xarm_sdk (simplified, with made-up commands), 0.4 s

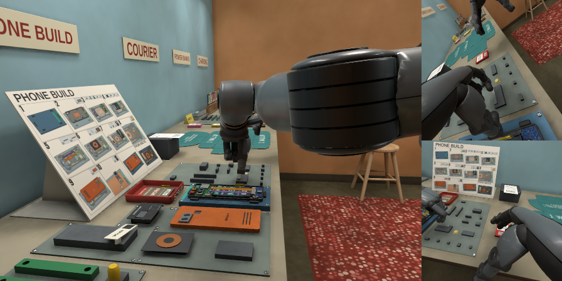R 456 -327 910, 4 52 -85, 100 -8 0, 96, tips 17 -13 122, 29 106 123, 6 107 125, -18 107 121. L 528 -100 843, -1 -2 -100, -25 97 -2, 26, tips 17 -17 108, 27 -75 109, 6 -44 75, -13 -40 66. Base. Camera 404 633 1083, 26 -94 -21, -97 -26 -3
right.set_servo_cartesian([455.6, -326.6, 909.6, 179.9, -31.7, 85.5])
right.set_gripper_position(850)
right.move_thumb(16.9, -12.7, 121.9)
right.move_index(29.1, 106.0, 123.5)
right.move_middle(5.6, 107.0, 124.6)
right.move_ring(-18.0, 106.8, 121.1)
left.set_servo_cartesian([527.6, -99.9, 843.3, -179.0, -0.8, -165.6])
left.set_gripper_position(228)
left.move_thumb(16.8, -17.2, 107.7)
left.move_index(26.5, -75.1, 109.4)
left.move_middle(5.6, -43.6, 74.6)
left.move_ring(-13.1, -40.3, 66.5)
base.move(0.0, 0.0, 0.0)

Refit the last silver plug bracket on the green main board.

right.set_servo_cartesian([455.7, -326.2, 909.8, 179.9, -31.7, 85.5])
right.move_thumb(16.8, -12.7, 121.9)
right.move_index(29.1, 105.9, 123.5)
left.set_servo_cartesian([540.9, -128.2, 825.2, -178.3, -0.6, -164.9])
left.set_gripper_position(230)
left.move_thumb(16.7, -16.7, 107.7)
left.move_index(26.2, -74.8, 109.4)
left.move_middle(5.6, -43.9, 73.8)
left.move_ring(-13.3, -40.4, 65.8)
base.move(-0.1, 0.0, 0.0)
